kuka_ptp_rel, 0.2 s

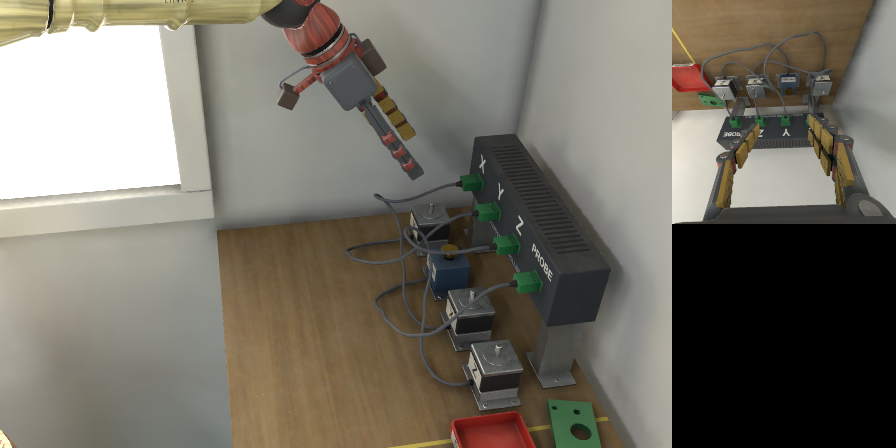R joints -34 11 17 73 -19 49 34, 688 357 273, 56 8 -82, -15 99 -1, 79. Torso joints 76. Camera 580 -515 812, 1 79 -61, 100 -1 1

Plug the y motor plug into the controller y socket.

END
